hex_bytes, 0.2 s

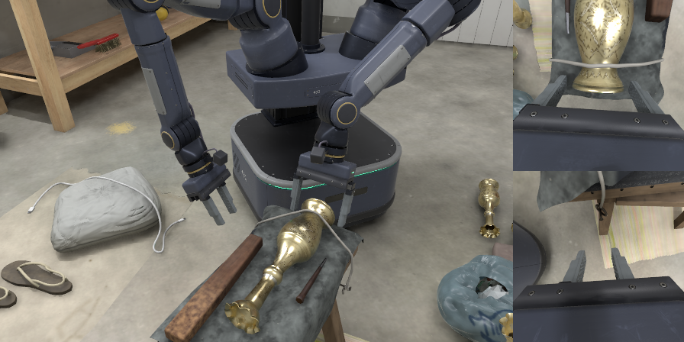R -101 653 792, 40 88 -24, -52 0 -85, 41. L 108 589 711, -18 94 -29, -85 0 53, 100. Camera 934, -2 56 83, 100 4 0

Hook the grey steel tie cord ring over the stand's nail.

800800800800800800A1A8047F67F2800800800178
